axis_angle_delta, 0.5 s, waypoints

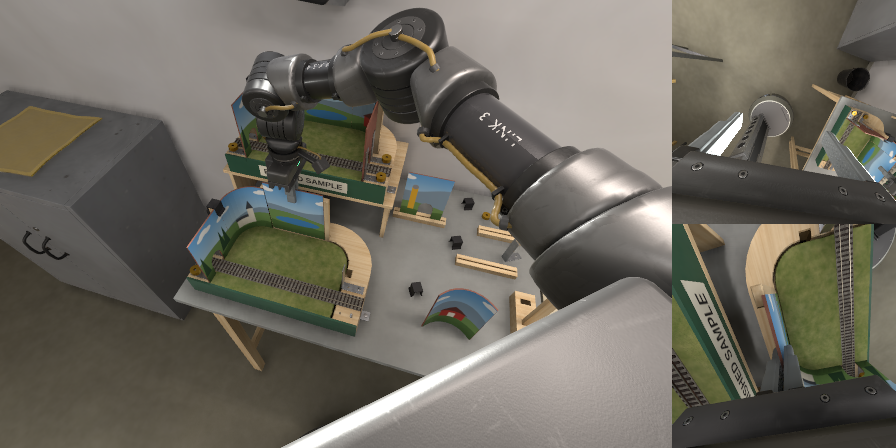R 639 -140 207, 0 0 -100, -77 64 0, 3. L 331 400 498, 0 -1 -100, 82 -57 0, 110. Base. Head -23 52. Camera 119 -29 766, 57 -24 -79, -39 -92 0

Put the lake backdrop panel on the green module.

right position: 0.0 0.1 -1.4; gripper: 0.0
left position: 0.0 0.0 0.0; rotation: -0.21 -0.98 -0.01 0.1
base: 0.0 0.0 0.0
head: 0.1 0.0
